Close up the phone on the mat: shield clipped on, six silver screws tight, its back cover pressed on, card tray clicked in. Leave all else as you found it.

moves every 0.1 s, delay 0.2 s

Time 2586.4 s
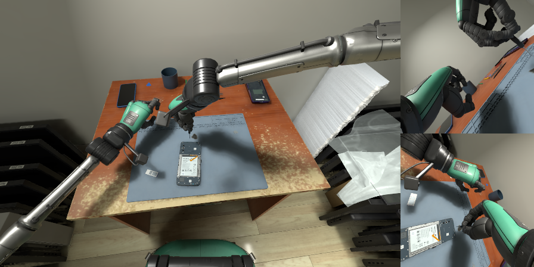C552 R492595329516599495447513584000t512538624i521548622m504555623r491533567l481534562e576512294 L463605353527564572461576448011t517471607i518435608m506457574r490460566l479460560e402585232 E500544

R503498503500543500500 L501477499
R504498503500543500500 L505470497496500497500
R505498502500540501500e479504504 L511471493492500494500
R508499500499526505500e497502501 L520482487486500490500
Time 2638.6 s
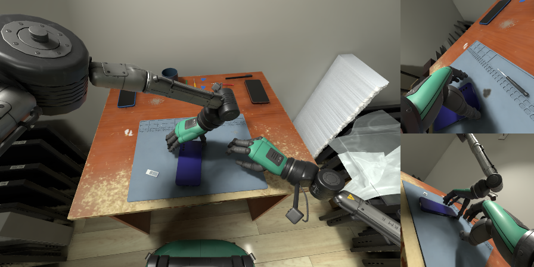C552 R527605310446574540441433545031t515524624i524570625m506570625r490540566l478539559e616568215 L491616328498600500600502496095t515508624i521399626m504398625r487398622l472399604e450527299 E500544

hold
hold
hold
hold
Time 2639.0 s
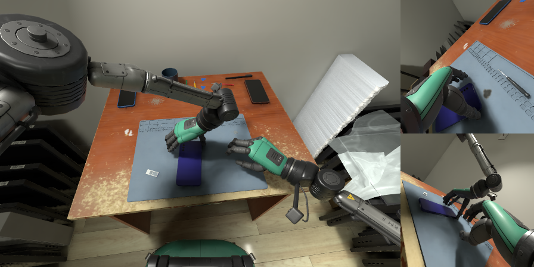C552 R527605310446574540441433545031t515524624i524570625m506570625r490540566l478539559e616568216 L491616328498600500600502496095t515508624i521399626m504398625r487398622l472399604e450527299 E500544

L500497500
L501493500
L502484499500501500500
L501478498500502500500
L500477497501506501500
L499481495503511502500
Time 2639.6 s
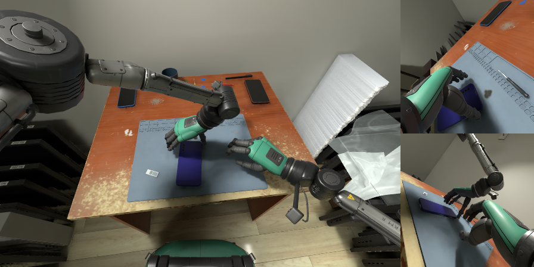C552 R527605310446574540441433545031t515524624i524570625m506570625r490540566l478539559e616568215 L491612328498600500600502495095t515508624i521399626m504398625r487398622l472399604e449524299 E500544

L499489493504515502500
L500495491504518503500
L501498491504519503500
L501499490504519503500
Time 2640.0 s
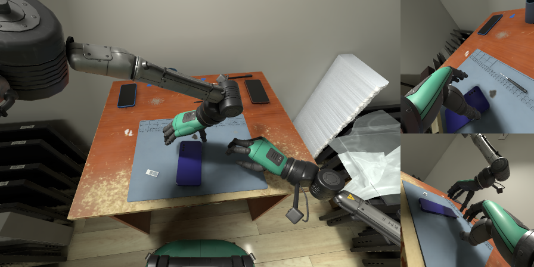C552 R527605310446574540441433545031t515524624i524570625m506570625r490540566l478539559e616568215 L491605326497600505598504479095t515508624i521399626m504398625r487398622l472399604e446518299 E500544

L501499491504519503500e493499500
L501499491504519503500e492500500
L501498491504519503500e491502500
L500498491504519503500e489503500
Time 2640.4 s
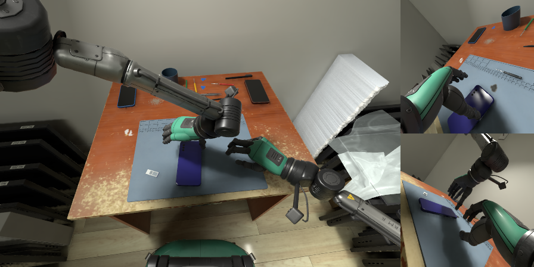C552 R527605310446574540441433545031t515524624i524570625m506570625r490540566l478539559e617568216 L491605323495599512588510454095t515508624i521399626m504398625r487398622l472399604e444517298 E500544

L501499490504519503500e489506500
L500499491504519503500e487507500
L500498492505519502500e486506499
L500499491505519502500e486507499
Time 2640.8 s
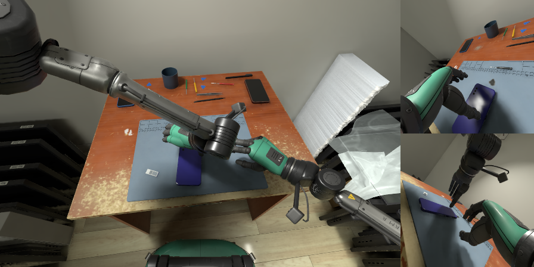C552 R527605310446574540441433545031t515524624i524570625m506570625r490540566l478539559e617568215 L492604319495598519572516433095t515508624i521399626m504398625r487398622l472399604e439517298 E500544

L501498491505519503500
L501499490504519503500
L500499491504519503500
L500499492504519502500
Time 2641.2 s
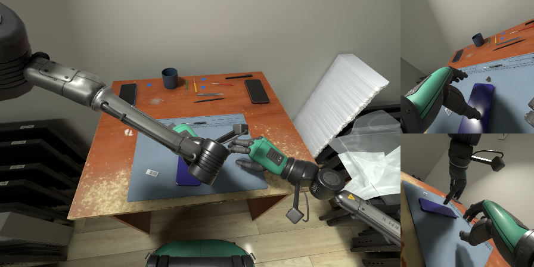C552 R527605310446574540441433545031t515524624i524570625m506570625r490540566l478539559e617568215 L492603316498596527548524416095t515508624i521399626m504398625r487398622l472399604e435518298 E500544

L500499492504519503500e491494498
L500498491504518503500e486499498
L500499493503515502500e486504497
L500499495503511501500e488502498
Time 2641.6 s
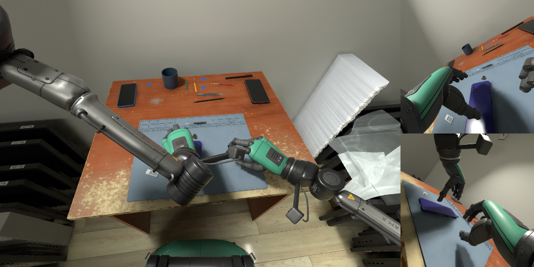C552 R527605310446574540441433545031t515524624i524570625m506570625r490540566l478539559e617568216 L492603313502595531527530408095t515508624i521399626m504398625r487398622l472399604e432516297 E500544

L500500497502506501500e495502499
hold
hold
hold
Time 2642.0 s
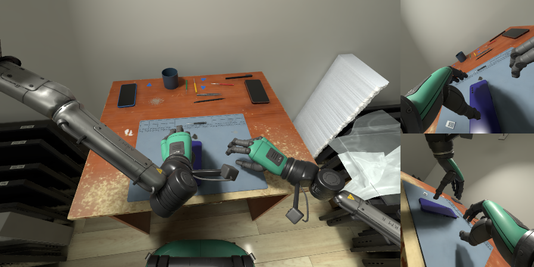C552 R527605310446574540441433545031t515524624i524570625m506570625r490540566l478539559e616568215 L493602311504594534513533407095t515508624i521399626m504398625r487398622l472399604e429517296 E500544

hold
Lt505497501i500496499
Lt532479501i501486494m500492499r500496499
Lt555449489i503469483m500477496r499486496l498496498
Lt552424469i504466477m500461486r497476491l494488492
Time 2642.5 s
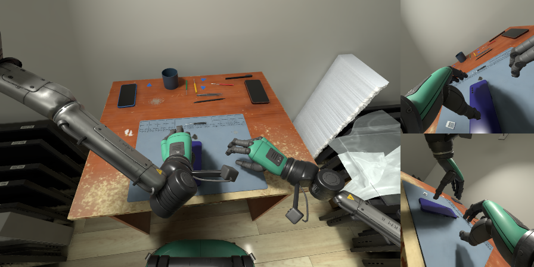C552 R527605310446574540441433545031t515524624i524570625m506570625r490540566l478539559e616568216 L493603311504594534514533407095t518507625i521397625m504397625r487398622l472399604e429517296 E500544

Lt518415454i504473478m500465483r496470484l490482486
Lt486434460m500478486r497476484l491484486
Lm500489491r498486489
Lt488489494i499502502m500496497l497494493
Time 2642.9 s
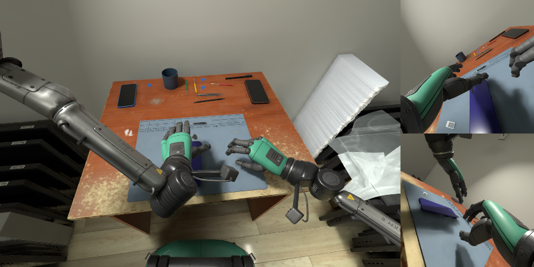C552 R527605310446574540441433545031t515524624i524570625m506570625r490540566l478539559e616568216 L493603311504594534514533407039t572410582i526359599m504354609r484365607l463384593e429517296 E500544

Lt496505505i494523519m500519512r500507505l499500499
Lt494520512i491555530m500572516r502547519l502521513
Lt484534512i492581522m501596487r505588499l510561511
Lt473543502i497572507m502577458r506586462l515576481
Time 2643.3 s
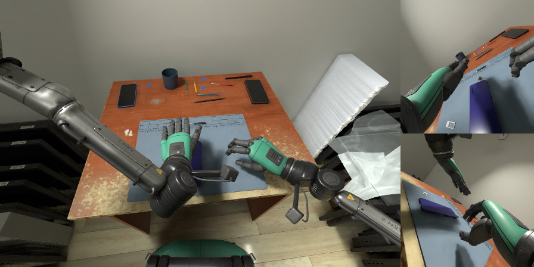C552 R527605310446574540441433545031t515524624i524570625m506570625r490540566l478539559e616568216 L493603311504594534514533407011t556405583i520381617m504378622r483374612l461385594e429517296 E500544

Lt473537495i501542497m501536454r505551451l512554459
Lt481524493i501515497l509520461
Lt488513497i500503499m501502492r501502490
Lt493504496i500502499m501501498r501500494
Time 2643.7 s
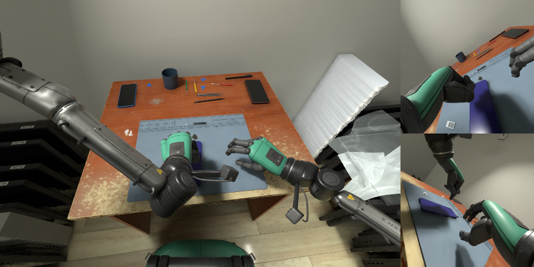C552 R527605310446574540441433545031t515524624i524570625m506570625r490540566l478539559e616568216 L493603311504594534514533407000t529451585i517450625m505456577r490460573l477461566e429517296 E500544

L500503500t497502498r500499495l500500498e496505501
L500509500t499501498m500500499e494516501
L499516500i500501500e496522501
L499520501e497522501
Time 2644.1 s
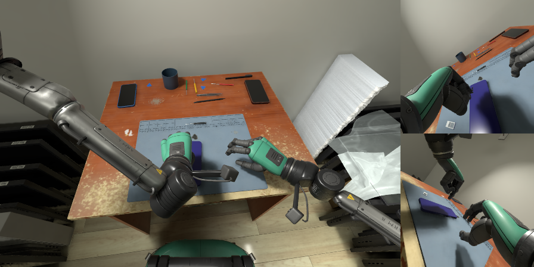C552 R527605310446574540441433545031t515524624i524570625m506570625r490540566l478539559e617568216 L493604311504594534514533407000t521456581i517453624m506457575r490460567l478461560e428520297 E500544

L499519500i500501500e497521500
L500515500i500499500e495518500
L500510500e496514499
L500507500
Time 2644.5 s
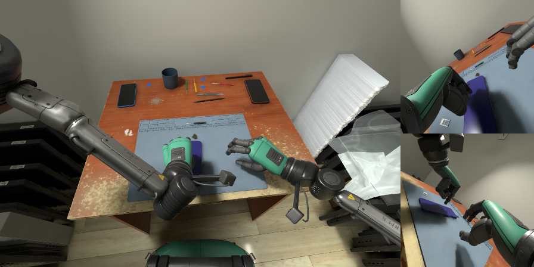C552 R527605310446574540441433545031t515524624i524570625m506570625r490540566l478539559e617568215 L492611311504594534514533407000t521456580i517453624m506456574r490460567l478461560e427528297 E500544

L500504500i500498501
Li500498501
hold
hold
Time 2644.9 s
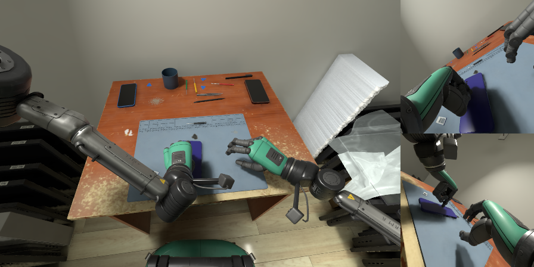C552 R527605310446574540441433545031t515524624i524570625m506570625r490540566l478539559e617568215 L492613311504594534514533407000t521456580i518454624m506456574r490460567l478461560e427531296 E500544

L500501500
L500502499
L500504499
L500505500e496508499
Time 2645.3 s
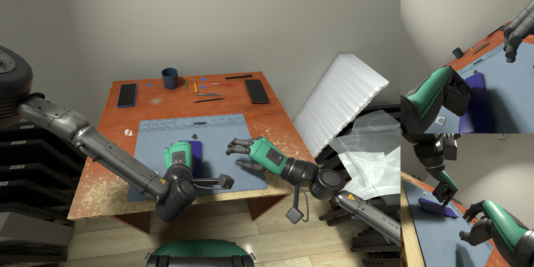C552 R527605310446574540441433545031t515524624i524570625m506570625r490540566l478539559e616568215 L493614311504594534514533407000t521456580i518452625m506456574r490460567l478461560e427531296 E500544

L500506500e493512498
L499506500e493512497
L499508500i499499500
L499510500
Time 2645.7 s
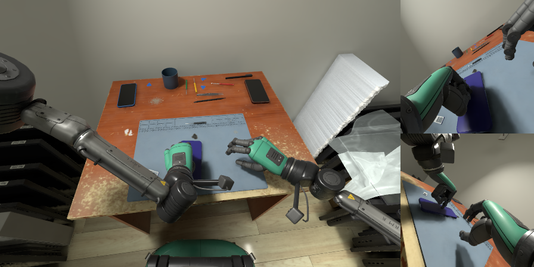C552 R527605309446574540441433545031t515524624i524570625m506570625r490540566l478539559e617568216 L493615311505594535514534407000t521456580i518452625m506456574r490460567l478461560e425534296 E500544

L499512500
L499514500e497513498
L499516500i500499500e495516497
L498518500e495517496
